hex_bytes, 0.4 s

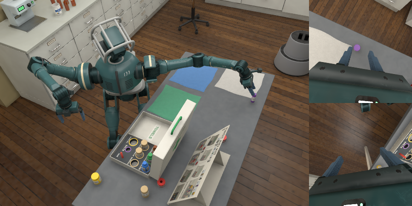R -545 1115 917, 0 100 0, 100 0 8, 110. L 541 1230 1179, 47 87 -16, -31 0 -95, 48. Base. Camera 1343, -6 74 67, 100 8 0

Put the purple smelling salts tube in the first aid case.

8008008008008008000008997888828327FA7B4910800800800
